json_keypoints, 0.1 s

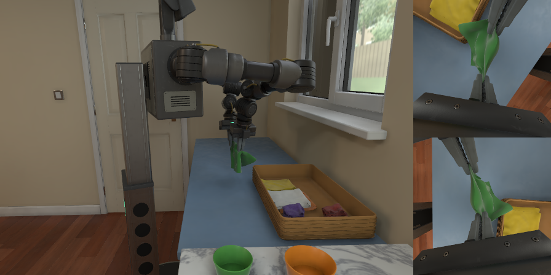R 362 -32 979, 1 26 -96, 100 -5 0, 3. L 368 73 979, -2 -18 -98, -100 5 1, 4. Base. Camera -176 -1063 1299, 33 92 -22, 94 -34 -2
{"right": {"points": [360.3, -64.1, 1095.0, 350.0, -31.7, 979.3, 373.3, -32.9, 979.2]}, "left": {"points": [370.0, 94.5, 1097.2, 356.0, 73.4, 979.3, 379.7, 72.2, 979.1]}, "base": [0.0, 0.0, 0.000]}

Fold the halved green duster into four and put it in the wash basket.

{"right": {"points": [359.8, -63.8, 1095.2, 351.3, -31.7, 979.4, 371.2, -32.7, 979.4]}, "left": {"points": [369.2, 94.8, 1097.3, 357.2, 73.6, 979.4, 377.1, 72.5, 979.2]}, "base": [0.0, 0.0, -0.108]}
